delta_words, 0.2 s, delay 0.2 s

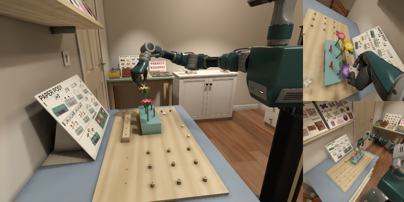R -61 213 890, -1 100 0, -48 0 -88, 7, tips 18 30 107, 18 61 108, 7 43 70, -10 41 62, -21 40 57. Base. Camera 404, -1 32 95, 100 3 0

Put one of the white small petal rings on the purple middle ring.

R right 3 down 17 away 1 cw 2 tipleft 6 close 2t500500500i500497499m500500500r500500500l500500500 B500500500
